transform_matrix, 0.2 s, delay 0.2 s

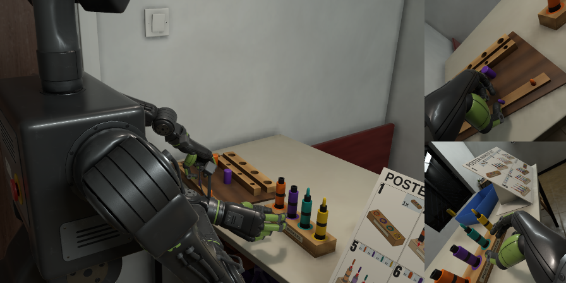R 505 35 844, 96 8 -28, 8 -100 0, 33, tips 15 23 124, 24 70 125, 6 71 125, -10 40 66, -22 39 59. L 498 382 800, 0 0 -100, -99 11 0, 8, tips 17 -31 106, 18 -63 108, 6 -43 74, -10 -40 66, -21 -39 59. Base. Camera -148 -699 1405, 50 79 -36, 85 -53 2
right matrix: 0.276 0.080 0.958 0.505 0.018 -0.997 0.078 0.035 0.961 -0.004 -0.276 0.844; gripper: 0.033; thumb: 0.015 0.023 0.124; index: 0.024 0.070 0.125; middle: 0.006 0.071 0.125; ring: -0.010 0.040 0.066; little: -0.022 0.039 0.059
left matrix: -0.114 -0.993 0.004 0.498 -0.993 0.114 -0.001 0.382 0.000 -0.004 -1.000 0.800; gripper: 0.008; thumb: 0.017 -0.031 0.106; index: 0.018 -0.063 0.108; middle: 0.006 -0.043 0.074; ring: -0.010 -0.040 0.066; little: -0.021 -0.039 0.059
base: 0.000 0.000 0.000

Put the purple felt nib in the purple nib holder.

right matrix: 0.276 0.080 0.958 0.505 0.019 -0.997 0.078 0.035 0.961 -0.004 -0.276 0.844; index: 0.024 0.071 0.125; ring: -0.010 0.040 0.065; little: -0.022 0.039 0.060
left matrix: -0.106 -0.994 0.002 0.498 -0.994 0.106 -0.002 0.381 0.001 -0.003 -1.000 0.782; gripper: 0.000; thumb: 0.017 -0.036 0.106; index: 0.018 -0.058 0.108
